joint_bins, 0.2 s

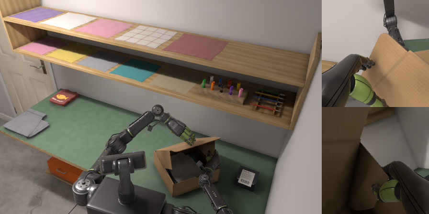R joints 38 43 -51 94 -39 -42 154, 662 -233 187, 84 48 -24, 54 -75 40, 0, tips 16 51 120, 20 68 125, 4 58 125, -12 57 121, -27 61 109. L joints 86 4 -51 55 108 -81 -89, 556 -101 347, 32 -49 -81, 63 75 -20, 96, tips 15 13 123, 20 -105 124, 4 -106 126, -13 -107 122, -27 -103 103. Torso joints 437. Base. Camera -574 -351 1384, 77 27 -58, 33 -94 0

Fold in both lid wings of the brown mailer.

128 128 128 128 128 128 128 0 128 128 128 128 128 128 128 128 128 128 128 128 128 128 128 125 129 127 134 126 131 130 255 128 128 128 128 128 128 128 128 128 128 128 128 128 128 128 128 128 128 128
